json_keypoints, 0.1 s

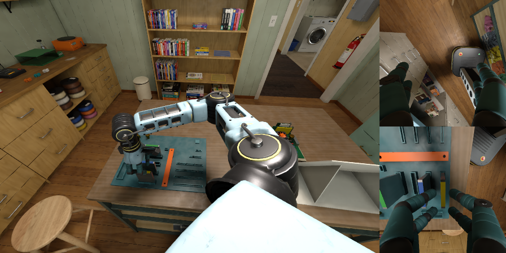R 430 -202 143, 0 0 -100, -50 86 0, 20, tips 19 -18 131, 19 18 131, -19 18 131, -19 -18 131. L 300 358 230, 0 0 -100, 0 -100 0, 112, tips 19 66 131, 19 -66 131, -19 -66 131, -19 66 131. Base. Head -55 44. Camera 100 -67 661, 41 -59 -70, -82 -57 0
{"right": {"points": [430.5, -202.8, 263.0, 440.5, -219.6, 143.0, 420.3, -185.0, 143.1], "thumb": [18.6, -18.1, 131.1], "index": [18.6, 18.1, 131.3], "middle": [-18.6, 17.6, 131.0], "ring": [-18.6, -17.6, 131.1]}, "left": {"points": [299.5, 358.0, 349.7, 299.8, 292.2, 229.7, 299.8, 423.9, 229.8], "thumb": [18.6, 66.1, 131.0], "index": [18.6, -66.1, 131.0], "middle": [-18.6, -66.1, 131.0], "ring": [-18.6, 66.1, 131.0]}, "base": [0.0, 0.0, 0.000], "head": [-0.958, 0.769]}

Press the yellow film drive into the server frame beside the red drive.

{"right": {"points": [430.0, -202.9, 252.6, 439.8, -219.3, 132.5, 419.9, -185.3, 132.7], "thumb": [18.6, -18.2, 131.1], "index": [18.6, 18.1, 131.4], "middle": [-18.6, 17.8, 131.1], "ring": [-18.6, -17.6, 131.2]}, "left": {"points": [299.3, 358.0, 349.8, 299.7, 292.2, 229.7, 299.8, 423.9, 229.8]}, "base": [0.0, -0.1, 0.000]}
